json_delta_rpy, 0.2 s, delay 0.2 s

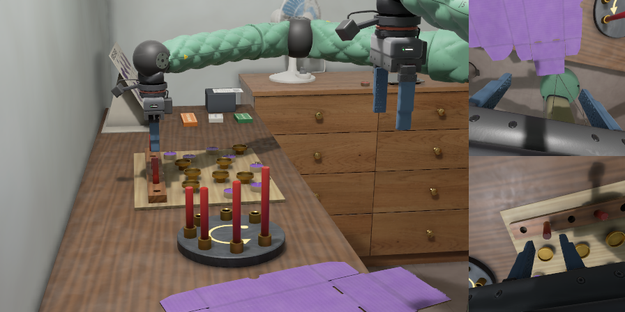R 916 -268 130, 0 0 -100, 7 -100 0, 40. L 517 293 324, 0 0 -100, 0 -100 0, 110. Base. Camera 843 1270 548, -8 -96 -28, -100 8 0

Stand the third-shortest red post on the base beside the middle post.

{"right": {"position": {"x": 0.1, "y": 0.0, "z": -18.1}}}
